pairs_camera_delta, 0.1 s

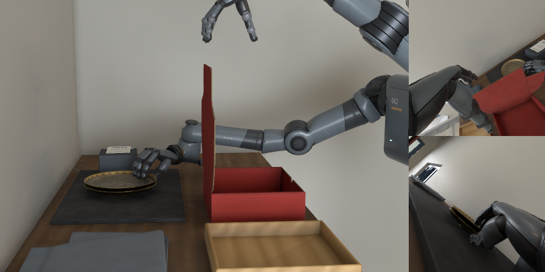R -175 124 1755, -49 75 -45, -43 -65 -63, 12, tips 17 33 124, 25 62 125, 6 61 125, -14 61 121. L 64 -245 1448, 0 99 17, 99 -3 17, 96, tips 17 13 122, 29 -106 123, 6 -107 125, -18 -107 121. Base. Camera 454, 0 -99 -17

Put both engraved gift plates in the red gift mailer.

R: position x=+0 y=+0 z=+0 grip=-3 thumb thumb_x=+0 thumb_y=+1 thumb_z=+0 index index_x=+0 index_y=-5 index_z=+0 middle middle_x=+0 middle_y=+1 middle_z=+0 ring ring_x=+0 ring_y=-3 ring_z=+0 | L: position x=+0 y=+0 z=+0 | base forward=+0 left=+0 turn_left=+0.0
